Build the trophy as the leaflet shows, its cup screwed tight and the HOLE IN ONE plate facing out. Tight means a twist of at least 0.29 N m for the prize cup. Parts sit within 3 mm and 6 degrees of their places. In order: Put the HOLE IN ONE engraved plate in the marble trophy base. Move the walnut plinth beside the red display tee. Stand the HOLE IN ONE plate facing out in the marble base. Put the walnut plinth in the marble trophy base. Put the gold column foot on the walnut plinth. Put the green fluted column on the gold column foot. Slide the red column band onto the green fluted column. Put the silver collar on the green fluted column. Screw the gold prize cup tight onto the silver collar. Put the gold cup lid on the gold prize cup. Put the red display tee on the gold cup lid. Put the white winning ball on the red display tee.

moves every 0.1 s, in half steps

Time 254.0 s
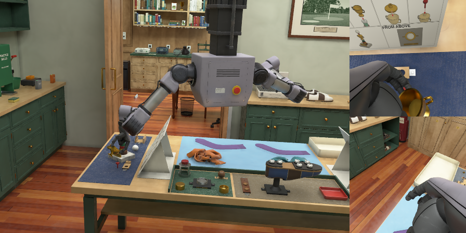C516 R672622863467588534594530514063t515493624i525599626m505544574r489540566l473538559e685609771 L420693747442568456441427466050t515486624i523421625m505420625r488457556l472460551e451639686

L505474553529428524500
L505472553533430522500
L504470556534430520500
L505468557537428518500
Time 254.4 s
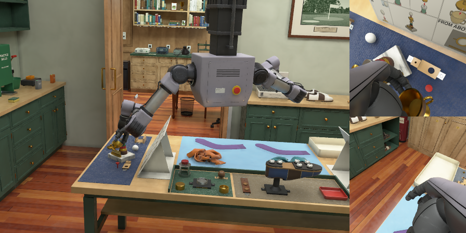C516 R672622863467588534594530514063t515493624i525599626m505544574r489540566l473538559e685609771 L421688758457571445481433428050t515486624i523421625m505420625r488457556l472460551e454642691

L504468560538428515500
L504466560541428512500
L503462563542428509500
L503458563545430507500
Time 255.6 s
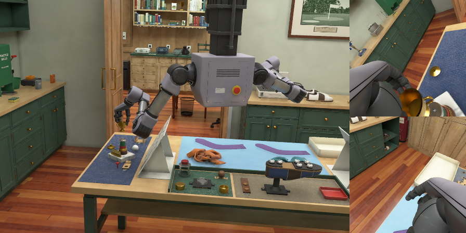C516 R672622863467588534594530514063t515493624i525599626m505544574r489540566l473538559e685609771 L423667790498599490581495442050t515486624i523421625m505420625r488457556l472460551e461650707

hold
L500500500
L501498502502498499500
L499486512511488499500
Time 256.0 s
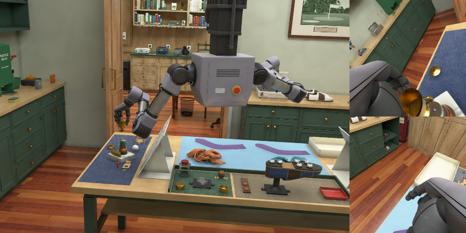C516 R672622863467588534594530514063t515493624i525599626m505544574r489540566l473538559e685609771 L423667790499599490581495442050t515486624i523421625m505420625r488457556l472460551e461649707

L497474521520476500500
L498480519517482499500
hold
hold
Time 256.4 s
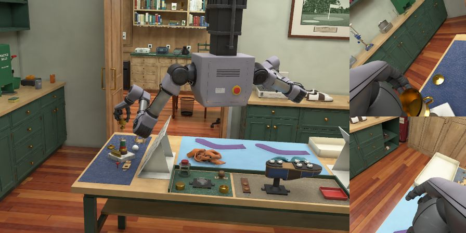C516 R672622863467588534594530514063t515493624i525599626m505544574r489540566l473538559e685609771 L423664794500600500587500451050t515486624i523421625m505420625r488457556l472460551e461650708

hold
L500500500
R500510500e500510500 L500510500e501512502
R500528500e500528500 L500526500500498500500e501528502
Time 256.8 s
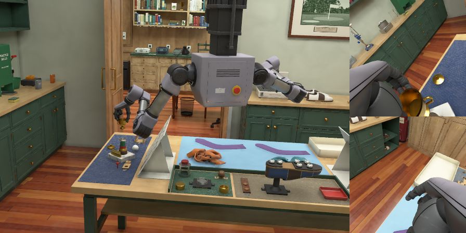C516 R672622863467588534594530514063t515493624i525599626m505544574r489540566l473538559e685610771 L423665794500600500587500451050t515486624i523421625m505420625r488457556l472460551e461650708

R500544500e500542500 L500542500e503542501
R500548500e501544497 L500548500e502544499
R500546500e501542497 L500546500e501544497
R500536500e501540502 L500534500e496540500
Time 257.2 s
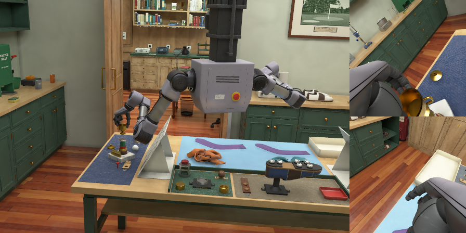C516 R672632863467588534594530514063t515493624i525599626m505544574r489540566l473538559e685618771 L423674793500600500588500452050t515486624i523421625m505420625r488457556l472460551e462659708

Re499524503 L500516500e496524502
hold
hold
hold
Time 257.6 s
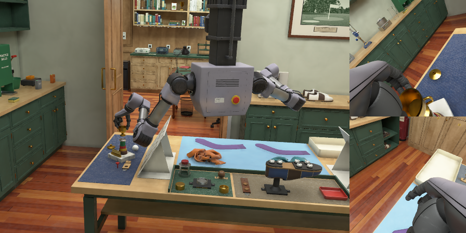C516 R672634863467588534594530514063t515493624i525599626m505544574r489540566l473538559e685621771 L423676794500600500588500452050t515486624i523421625m505420625r488457556l472460551e461662709

hold
L499506494
L499512489498500501500
L500516491
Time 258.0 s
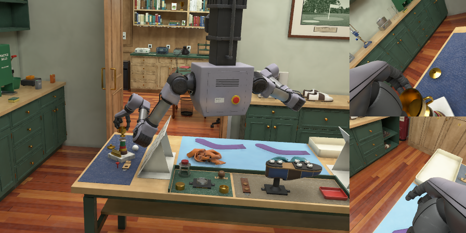C516 R672634863467588534594530514063t515493624i525599626m505544574r489540566l473538559e685621771 L423678792500600499588500452050t515486624i523421625m505420625r488457556l472460551e461662707

L501516497
L500512500
L500510500
L500508500
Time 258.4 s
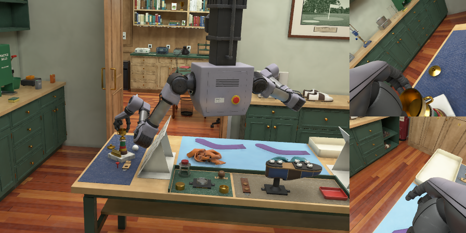C516 R672634863467588534594530514063t515493624i525599626m505544574r489540566l473538559e685621771 L423681792500600499588500452050t515486624i523421625m505420625r488457556l472460551e463663706

hold
L499504498500508500500
L499504498500518500500
L499502498500534500500
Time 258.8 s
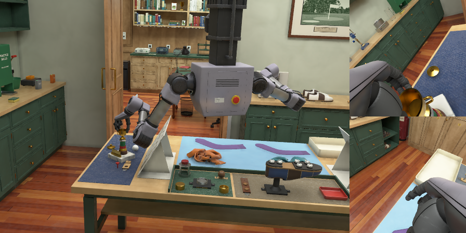C516 R672634863467588534594530514063t515493624i525599626m505544574r489540566l473538559e685621771 L423681792499600499585500447050t515486624i523421625m505421625r488457556l472460551e461662704

L499502498500550500500
L501502497499560498500
L501502497499564498500
L499502498502562499500
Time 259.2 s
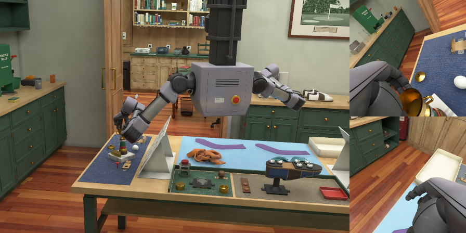C516 R672634863467588534594530514063t515493624i525599626m505544574r489540566l473538559e685621771 L423681792499600499557500418050t516486624i523421625m505421625r488457556l472460551e446649692

L499502498502556499500
L499502498499534498500
L499502498499514498500
hold
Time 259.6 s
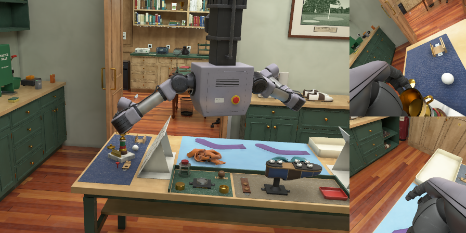C516 R672634863467588534594530514063t515493624i525599626m505544574r489540566l473538559e685621771 L423681792499600499534500406050t516486624i523421625m505421625r488457556l472460551e437636687

hold
Lt500487499i500506500m500507499
L499500498503500501500t500495500i500502500m500503500
L497496499513500505500t500501500i500499500m500499500
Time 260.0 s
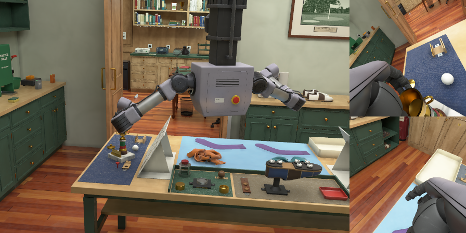C516 R672634863467588534594530514063t515493624i525599626m505544574r489540566l473538559e685621771 L423681792499600500533500406051t516486624i523420625m505420625r488457556l472460551e436635686

L495492498526500508500
L493488499531500510500i500499500m500499500
L494488501531502510500t499500500i500499500m500499500
L490494502520502506500t500501500i500497500m500497500
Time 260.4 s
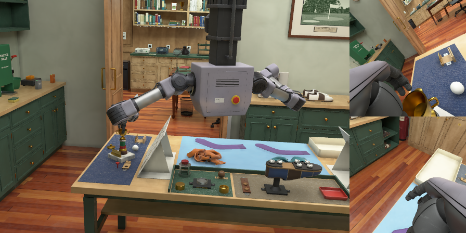C516 R672634863467588534594530514063t515493624i525599626m505544574r489540566l473538559e685621771 L421679792493598519533521408057t516491624i524419625m505419625r488457556l472460551e432622679

L481498502t499503500i501494500m500493500r500501503l500501502
L463500506t499506500i501491500m500491500r500501505l501502505
L449498513500498500500t499509500i501489500m500489500r500501505l501503506
L443498529500496500500t499512500i501489500m500489500r500501506l500501505
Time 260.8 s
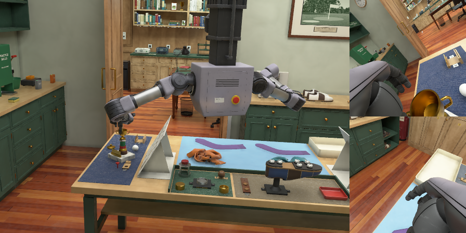C516 R672634863467588534594530514063t515493624i525599626m505544574r489540566l473538559e685621771 L415679793492597523533524409073t515498624i524410625m505410625r488458560l473462555e430619680

L450500548501496502500t500509500i501491500m500491500r500501505l500500504
L476502567500496500500t500504500r500501504
L500502575t501499500l500500502
L527500571
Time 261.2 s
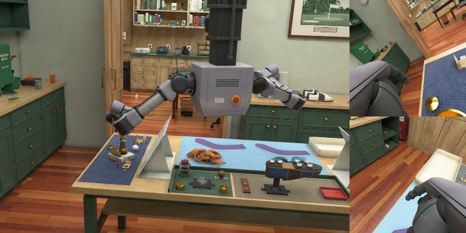C516 R672634863467588534594530514063t515493624i525599626m505544574r489540566l473538559e685622771 L408679805492597522535524409092t514508624i525401625m505401626r489460565l473462559e441643693

R500500500 L550500558501498502500r500500501
L568500532501496502500t501497501
L576500506
L570502476500496500500t502498501
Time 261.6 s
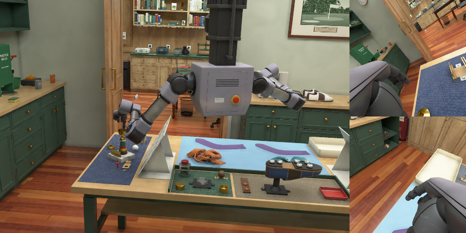C516 R672634863467588534594530514063t515493624i525599626m505544574r489540566l473538559e685621771 L420679813491597523536525410089t514505624i525401625m505401625r489460566l473463559e453657703

L554502450
L530502433500496500500
L503502426t502502500
L473502429499496498500t501503499
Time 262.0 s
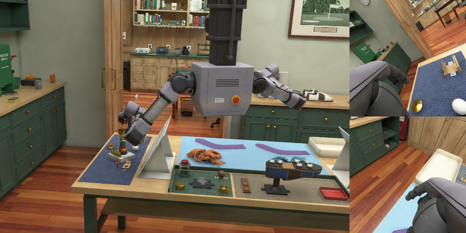C516 R672634863467588534594530514063t515493624i525599626m505544574r489540566l473538559e685621771 L427679801490597523538525411086t516502626i525401625m505401625r489460566l473463559e450651687

L451500443t500504499
L435498469t499505499
L427498495500498500500t498504499
L429500522500496500500t497503499
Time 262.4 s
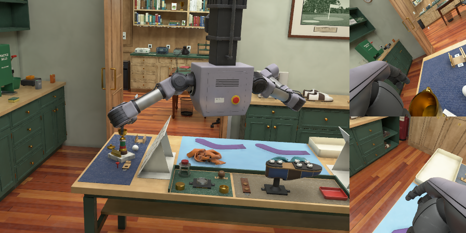C516 R672634863467588534594530514063t515493624i525599626m505544574r489540566l473538559e685621771 L415679793490597522540524412091t517507625i525401625m505401625r489460566l473463559e433626679

L442502545500496500500
L467502566t497499500
L494500576499498503500
L525500572t499496501
